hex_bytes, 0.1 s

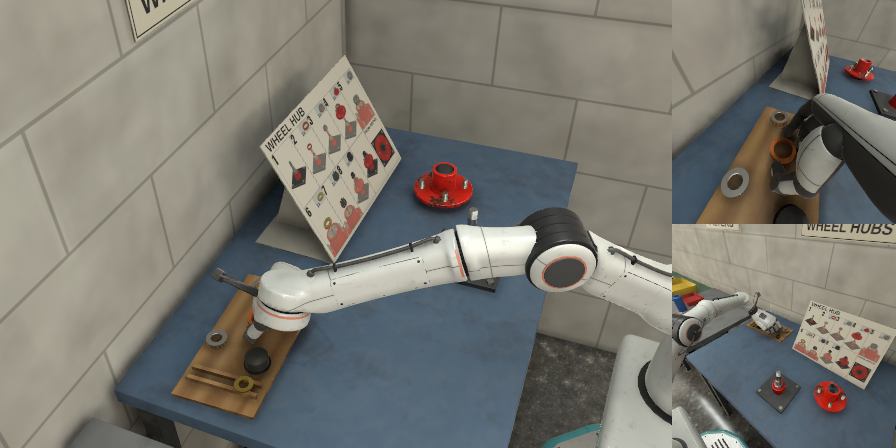R -179 998 928, -41 90 15, 35 0 94, 36, tips 22 27 163, 22 106 165, 9 62 106, -14 57 94, -30 55 85. Base. Camera 1015, -2 64 77, 100 3 0

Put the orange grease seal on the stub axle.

800800800800800800C2080482C7CC8007DB7BF800800800800800800800800800800800800
